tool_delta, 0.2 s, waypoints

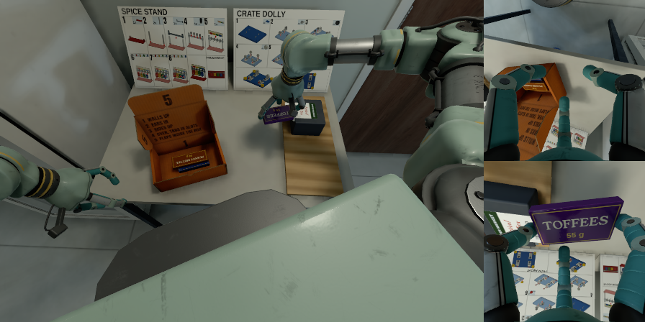R 129 523 514, -2 96 26, -91 -13 39, 76, tips 0 -48 147, 66 41 144, -11 6 146. L -345 533 195, 29 94 18, -79 34 -51, 60, tips 0 38 147, 33 -19 147, -33 -19 147. Base. Head -23 60. Camera 674, 0 87 49, 100 0 0

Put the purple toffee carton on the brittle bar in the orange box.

R568506489499502495485t500505500i495495502m500500500 L500500500500500500501t500500500i500500500m500499500 B500500500 E501500
